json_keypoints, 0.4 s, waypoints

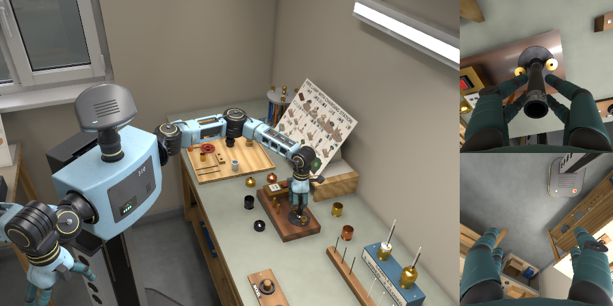R 271 -389 425, 0 0 -100, 0 100 0, 112, tips 19 -66 131, 19 66 131, -19 66 131, -19 -66 131. L 506 446 126, 0 0 -100, 56 -83 0, 25, tips 19 21 131, 19 -21 131, -19 -20 131, -19 19 131. Base. Camera 835 -630 1175, -41 69 -59, 86 51 0
{"right": {"points": [271.4, -388.9, 544.5, 271.2, -454.7, 424.5, 271.1, -323.0, 424.6], "thumb": [18.6, -65.9, 131.2], "index": [18.6, 65.7, 131.2], "middle": [-18.6, 65.7, 131.2], "ring": [-18.6, -65.7, 131.2]}, "left": {"points": [506.0, 446.6, 246.0, 518.1, 427.6, 126.0, 493.1, 465.1, 126.0], "thumb": [18.9, 20.6, 131.1], "index": [18.6, -20.6, 131.1], "middle": [-18.6, -19.6, 130.7], "ring": [-18.6, 19.2, 130.5]}, "base": [0.0, 0.0, 0.000]}

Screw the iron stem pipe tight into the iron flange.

{"right": {"points": [270.6, -388.2, 544.9, 270.6, -453.9, 424.9, 270.5, -322.2, 425.0]}, "left": {"points": [522.6, 438.5, 245.4, 544.7, 439.8, 125.3, 500.0, 435.9, 125.4], "thumb": [18.9, 20.8, 131.1], "index": [18.6, -21.3, 131.0], "middle": [-18.6, -20.3, 130.8], "ring": [-18.6, 20.1, 131.0]}, "base": [-0.3, 0.3, 0.000]}
